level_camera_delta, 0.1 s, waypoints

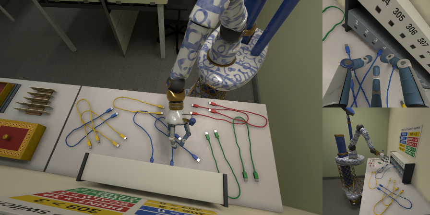R 33 631 126, 1 58 -81, -99 -9 -7, 23, tips 0 -19 147, 17 10 147, -17 10 146. Base. Camera 1566, -5 90 42, 100 5 0

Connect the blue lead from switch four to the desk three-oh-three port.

R515505505507505469499i499499500m500500500 B500501500
